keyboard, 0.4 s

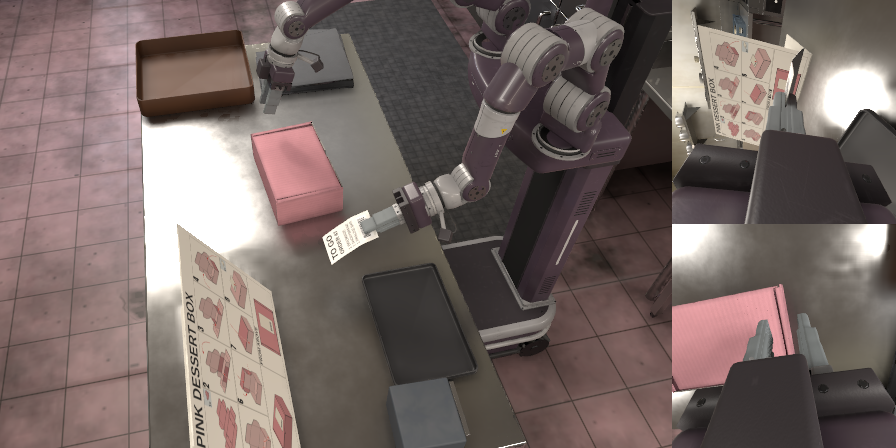R -156 924 1180, -30 95 -9, -31 -1 95, 30. L 75 933 796, -90 34 -26, 33 94 8, 0. Base. Camera 1086, 1 76 65, 100 -1 0

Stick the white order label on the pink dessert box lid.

L> a54 w111 q2 x1
